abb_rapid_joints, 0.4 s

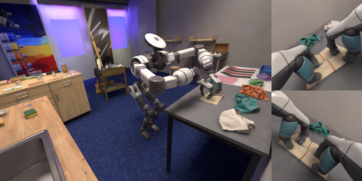R joints 122 29 -90 116 49 -80 88, 708 84 836, 0 12 -99, 100 8 1, 28, tips 21 34 153, 30 82 154, 6 82 154. L joints 147 60 -119 120 66 -47 61, 722 203 838, -3 -12 -99, -98 20 1, 27, tips 21 -34 153, 30 -82 155, 5 -82 155. Torso joints 280. Base. Camera 1107 -1068 1407, -72 57 -41, 65 76 -8
T_ROB_R: MoveAbsJ [122.0,29.0,-89.8,115.8,48.8,-79.7,87.7], vmax, fine, tool0;
T_ROB_R: g_MoveTo 27.6;
T_ROB_R: Set_thumb [21.4,33.7,153.4];
T_ROB_R: Set_index [29.7,81.8,154.3];
T_ROB_R: Set_middle [6.0,81.7,154.2];
T_ROB_L: MoveAbsJ [146.8,60.1,-119.0,119.5,65.5,-47.4,61.1], vmax, fine, tool0;
T_ROB_L: g_MoveTo 27.1;
T_ROB_L: Set_thumb [21.2,-34.2,153.5];
T_ROB_L: Set_index [30.0,-81.5,154.6];
T_ROB_L: Set_middle [5.5,-81.9,154.6];
Set_torso [279.7];
Set_base [0.0,0.0,0.0];

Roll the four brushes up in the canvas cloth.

T_ROB_R: MoveAbsJ [121.4,29.0,-90.0,115.7,48.2,-79.4,87.8], vmax, fine, tool0;
T_ROB_R: Set_thumb [21.4,33.8,153.8];
T_ROB_R: Set_index [29.6,82.0,154.4];
T_ROB_R: Set_middle [6.0,82.4,154.6];
T_ROB_L: MoveAbsJ [146.1,60.1,-119.0,119.4,64.8,-47.1,61.5], vmax, fine, tool0;
T_ROB_L: g_MoveTo 27.7;
T_ROB_L: Set_thumb [21.4,-33.6,153.5];
T_ROB_L: Set_index [30.0,-81.5,155.1];
T_ROB_L: Set_middle [5.5,-82.4,155.0];
